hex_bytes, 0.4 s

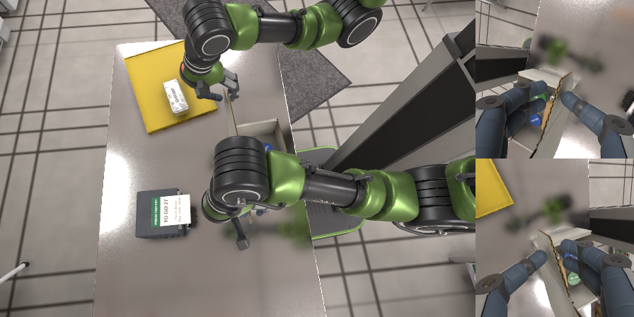R -31 566 380, 37 92 13, 92 -38 8, 16, tips 0 -18 145, 12 15 147, -12 16 146. L 29 567 90, 38 92 3, -88 38 -30, 16, tips 0 16 145, 12 -17 146, -12 -17 146. Base. Camera 764, 0 94 35, 100 -1 0

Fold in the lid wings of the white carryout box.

7FC7F581C800800800F9B80083B8008007BA8018007BC8017FD80A81C800800800F9E8007B6800800838800800838800800800800
